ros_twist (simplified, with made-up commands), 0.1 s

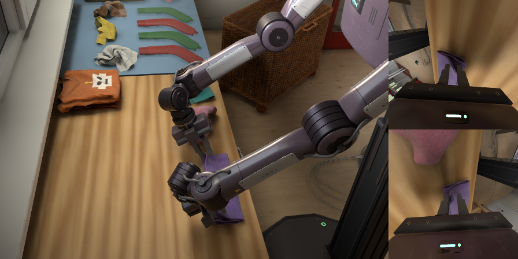R 456 -105 803, -46 21 -86, -88 0 47, 18. L 459 120 803, -46 -21 -86, 88 0 -47, 18. Base. Camera 645 842 1717, -12 -75 -65, -99 13 3

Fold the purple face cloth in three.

right_twist: {linear: {x: 0.052, y: 0.000, z: 0.026}, angular: {x: -0.04, y: -0.22, z: 0.00}}
right_gripper: {position: 0.018}
left_twist: {linear: {x: 0.052, y: 0.006, z: 0.026}, angular: {x: -0.03, y: -0.19, z: 0.00}}
left_gripper: {position: 0.018}
cmd_vel: {linear: {x: 0.000, y: 0.000}, angular: {z: 0.00}}
